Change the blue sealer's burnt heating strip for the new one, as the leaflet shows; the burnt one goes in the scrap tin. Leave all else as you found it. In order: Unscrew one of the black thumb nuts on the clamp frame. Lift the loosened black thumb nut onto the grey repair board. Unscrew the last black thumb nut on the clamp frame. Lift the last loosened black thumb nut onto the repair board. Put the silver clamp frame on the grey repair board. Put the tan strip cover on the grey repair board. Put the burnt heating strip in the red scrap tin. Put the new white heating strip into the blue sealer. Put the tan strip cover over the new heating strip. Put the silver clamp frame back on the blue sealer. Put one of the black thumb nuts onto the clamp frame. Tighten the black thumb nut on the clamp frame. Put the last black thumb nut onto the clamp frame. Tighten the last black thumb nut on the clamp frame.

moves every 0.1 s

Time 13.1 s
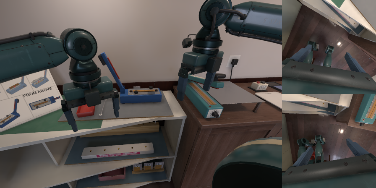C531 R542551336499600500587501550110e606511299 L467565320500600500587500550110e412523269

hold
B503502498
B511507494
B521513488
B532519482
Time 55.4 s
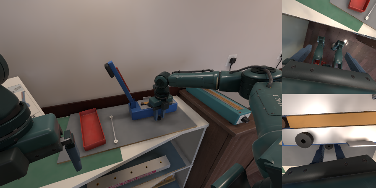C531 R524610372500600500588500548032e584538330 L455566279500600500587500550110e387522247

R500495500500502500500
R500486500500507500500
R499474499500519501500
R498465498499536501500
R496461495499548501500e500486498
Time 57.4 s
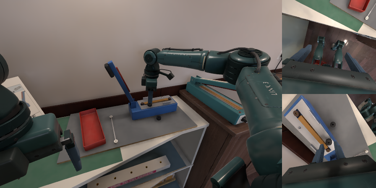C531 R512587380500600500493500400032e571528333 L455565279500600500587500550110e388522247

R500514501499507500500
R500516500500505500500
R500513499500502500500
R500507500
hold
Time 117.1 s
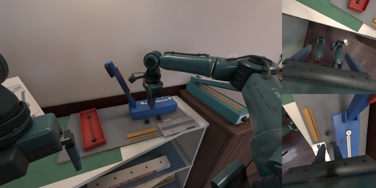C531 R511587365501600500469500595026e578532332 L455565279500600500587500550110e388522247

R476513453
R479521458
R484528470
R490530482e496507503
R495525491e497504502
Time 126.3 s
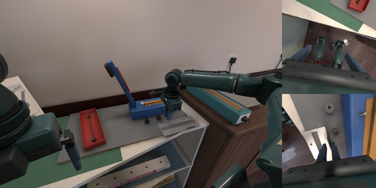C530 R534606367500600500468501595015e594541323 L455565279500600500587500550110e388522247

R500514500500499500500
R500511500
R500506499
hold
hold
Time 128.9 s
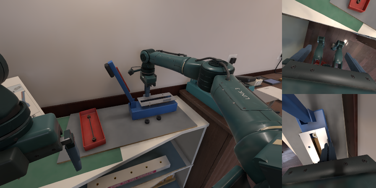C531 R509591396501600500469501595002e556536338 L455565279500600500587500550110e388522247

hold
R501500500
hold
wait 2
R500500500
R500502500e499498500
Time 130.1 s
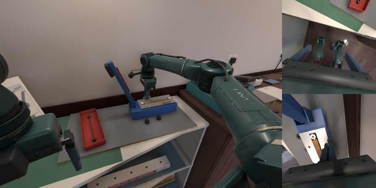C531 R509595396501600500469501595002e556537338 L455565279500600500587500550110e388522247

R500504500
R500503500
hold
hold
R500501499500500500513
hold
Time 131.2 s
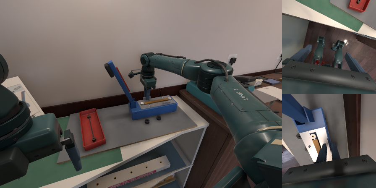C531 R509593396501600499469501595015e555537338 L455565279500600500587500550110e388522247

R500484476500477500500
R500490462500466500517
R499495451500461500500e535494491
R499502448500459500500e531496491
R500509449500457500500
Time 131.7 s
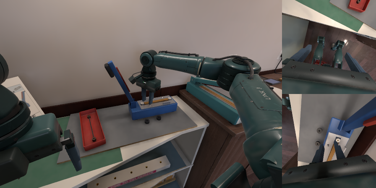C530 R509589375500600500420500560032e571534334 L455565280500600500587500550110e388522247

R500519461499460499500
R500529481499466499500
R500531495499474500500
R500524500500483500500
R500514500500490500500
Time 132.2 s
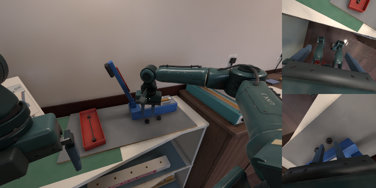C531 R509602365501600499400501507032e576539333 L455565279500600500587500550110e387522247

hold
R500501500
hold
hold
R500508500
R500516500
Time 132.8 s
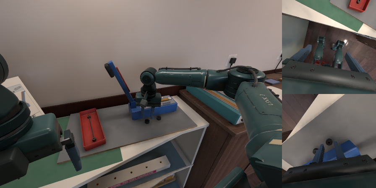C530 R509604365501600499400501504032e576541334 L455565280500600500587500550110e388522247

R499518500e498504501
R499514500e500501500
R500507500
hold
R500500501
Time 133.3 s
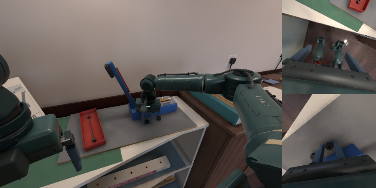C531 R509611365501600499400501504032e575542334 L455566280500600500587500550110e387523247

R500500501500500500486
hold
hold
hold
hold
hold
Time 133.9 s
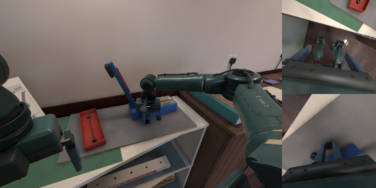C531 R509611365501600499400501504023e575542334 L455566279500600500587500550110e387523247

R500490500
R500479500500499501500
R501466501501498501500
R501457503500496500500
R503452508500490499500
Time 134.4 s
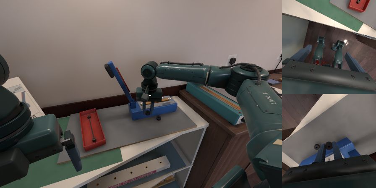C530 R509594366500600500400500498023e576538333 L455566280500600500587500550110e387523247

R505454515500482499500e494483500
R507471522500473500500e493488501
R507490526500468500500
R506503522501474499500
R504508514501484499500
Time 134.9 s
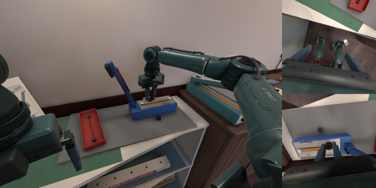C531 R512585377501600499411500454023e573534334 L455566279500600500587500550110e388522247

R502506506501493500500
hold
hold
R500500500500500500500
hold
R500502501
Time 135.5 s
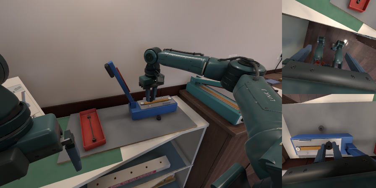C531 R513586378500600500413500451023e573535334 L455566279500600500587500550110e388522247

R499504501
R499505502
R499504502
R500504502
R500505502
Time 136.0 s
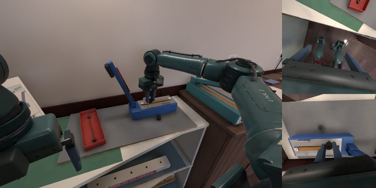C531 R512588379500600500413500451023e572536334 L455566279500600500587500550110e388522247

R500505502
R499505501
R499505501
R500505501
R500504501
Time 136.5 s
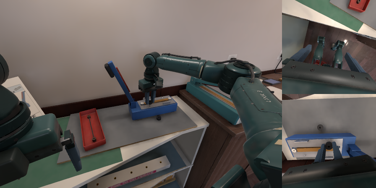C531 R512591380500600500413500451023e571537335 L455566279500600500587500550110e387522247

R500504500
R500505500
R500505500
R500505500
R500505500
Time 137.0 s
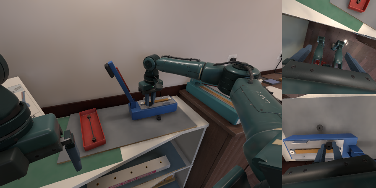C531 R512593380500600500413500451023e571538335 L455566279500600500587500550110e387522247

hold
R500500500
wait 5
R500501500
R500502500499504499500
R500503500499524499500
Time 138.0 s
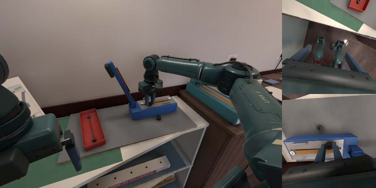C530 R512593380501600499410500457023e571538335 L455566280500600500587500550110e387522247

R500503500500547500500
R500503500500557500500e501498499
R500503500499560500500
R500503500499560501500
R500502500500560501500e501500500
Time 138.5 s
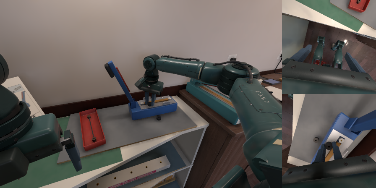C530 R512593380501600499419501559023e571538335 L455565280500600500587500550110e387522247

R500502500500560500500
R500502500499559500500e499498500
R500502500499559501500
R500502500500559500500
R500502500500559500500e499496500
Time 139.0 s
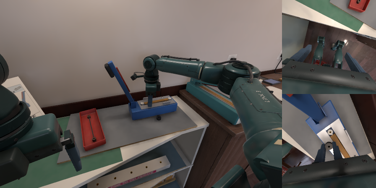C530 R512594380501600499517501599023e571537335 L455565279500600500587500550110e387522247

R500502500500560500500
R500502500499560500500
R500502500499560501500
R500502500500559501500e500497500
R500502500500559500500
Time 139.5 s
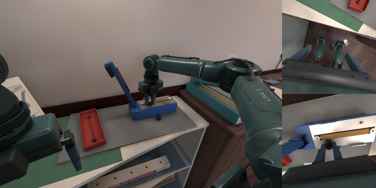C530 R512594380501600499596499528022e571536335 L455565280500600500587500550110e388522247

R500502500499559500500
R500502500499560501500e500498500
R500502500500560500500
R500502501500559500500
R500502500500559500500e499498500
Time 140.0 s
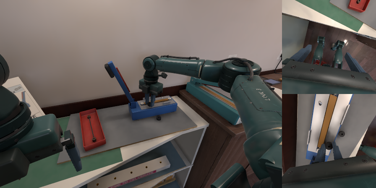C530 R512594380501600499567499426022e571535335 L455566280500600500587500550110e387522247

R500502500500559501500
R500502500500559501500
R501501500499555500510e500496499
R501501500499534500500
R500501500500512500500
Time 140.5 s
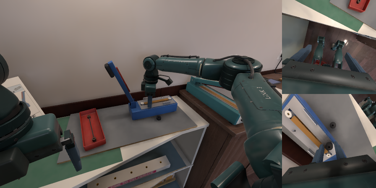C531 R512594380501600499488499401032e571533334 L455565279500600500587500550110e388522247

hold
R500500500501496500500
R500500500501475500500
R500499501500453500500
R500499501500443500500e499502501
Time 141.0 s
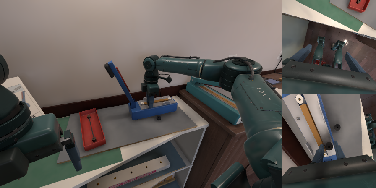C531 R512594380501600499534499406032e571534335 L455565279500600500587500550110e388522247

R500500500500441499500
R500500499500441499500
R500500500500441500500e500500500
R500500500500441500500
R499499500501441500500
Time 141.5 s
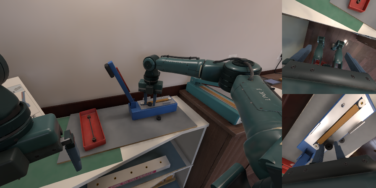C530 R512594380501600499599499489032e571535335 L455566280500600500587500550110e388522247

R500500500500441500500
R500499500500441500500e500500500
R500500500500441499500
R500500500501441499500
R500500500501441500500e501502500
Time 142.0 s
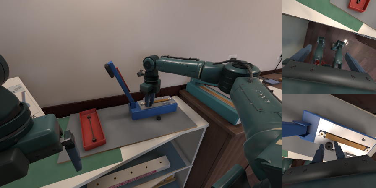C531 R512594380501600499553500585032e571537335 L455566279500600500587500550110e388522247

R500499500500441500500
R500499500500441499500
R500500500500441499500e499499500
R500500500500440500500
R500499500501441500500
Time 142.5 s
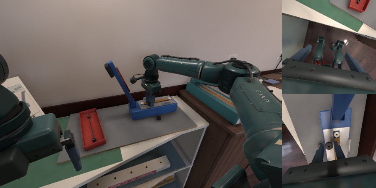C531 R512593380501600499457502590032e571537335 L455565279500600500587500550110e388522247

R500500500501441500500
R500500500500441500500e500500500
R500500500500441499500
R500499500501441500500
R500500500500441500500e500501500
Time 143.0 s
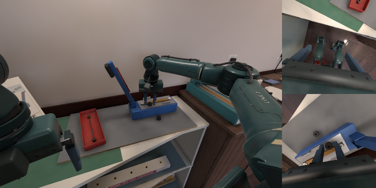C531 R512593380501600499400501490032e571538335 L455566280500600500587500550110e388522247

R500500500500445500485
R500500500500466500500
R501500500500488500500
R500500500
R500500500500504500500
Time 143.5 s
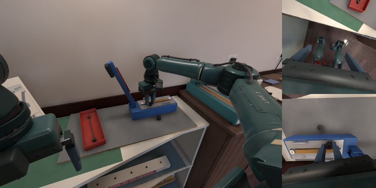C531 R512593380501600499413500451023e571538335 L455566279500600500587500550110e388522247

R500500500500525500500
R500500500500547500500e499495500
R500500500500557500500
R500500500500559500500
R500500500500559500500
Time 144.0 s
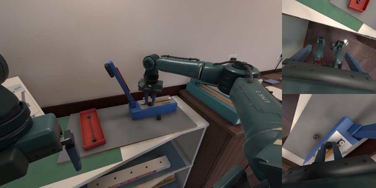C531 R512593380501600499408501539023e571537335 L455565279500600500587500550110e388522247

R500500500500559501500e500497500
R500500500500559501500
R500500500500559501500
R500500500499559501500e500499500
R500500500499559501500
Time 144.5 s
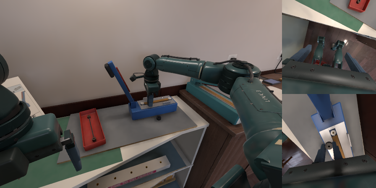C531 R512593380501600499495501600023e571537335 L455565280500600500587500550110e388522247

R500500500500559500500
R500500500500559500500e499496500
R500500500499559500500
R500500500499559500500
R500500500500559501500e500498500
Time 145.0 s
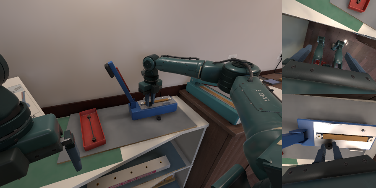C531 R512593380501600499587499549023e571536335 L455566279500600500587500550110e388522247

R500500500500560501500
R500501500500559501500
R500501500499559501500e499496500
R500501500499559501500
R500501500500560501500
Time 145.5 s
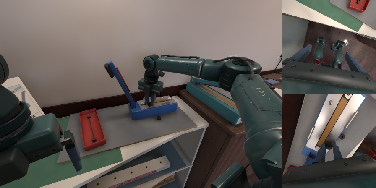C530 R512593380501600499582498443023e571534335 L455566280500600500587500550110e388522247

R500501500500559500500
R500500500500559500500e499497500
R500500500500559501500
R500500500500555501510
R500500500500534500509e499498500
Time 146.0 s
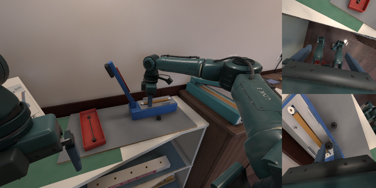C531 R512594380501600499491499400028e571534335 L455566279500600500587500550110e387522247

R500500500500512500500
hold
hold
hold
R500501500500475500500
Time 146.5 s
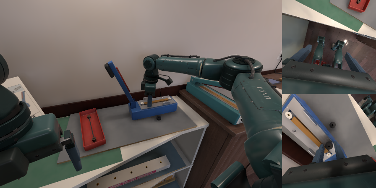C531 R512593380501600499492499400032e571533334 L455565279500600500587500550110e388522247

R500501500500450500500e500501500
R500500500500442499500
R500499500501442500500
R500500500500441500500e501502500
R500500500500441500500
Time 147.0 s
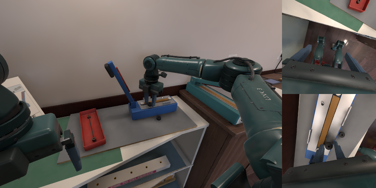C531 R512593380501600499585499447032e571535335 L455565280500600500587500550110e387522247

R499500500501441499500
R500501500501441499500e500501500
R500500500500441500500
R500499500500441500500
R501500500500441499500e500501500
